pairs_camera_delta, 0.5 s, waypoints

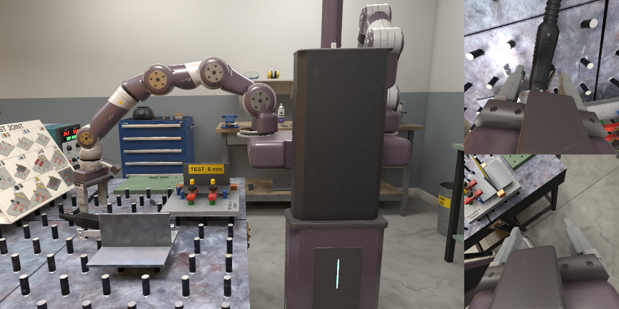R 374 -132 1353, -61 64 47, 47 -18 86, 80. L -445 160 1010, -5 97 25, 42 -21 88, 65. Base. Camera 481, -2 -98 -19

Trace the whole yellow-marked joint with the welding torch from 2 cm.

R: position x=+0 y=+0 z=+0 rotation rx=+0.0 ry=+0.0 rz=+0.1 | L: position x=-23 y=+78 z=+31 grip=-3 | base forward=+0 left=+0 turn_left=+0.0
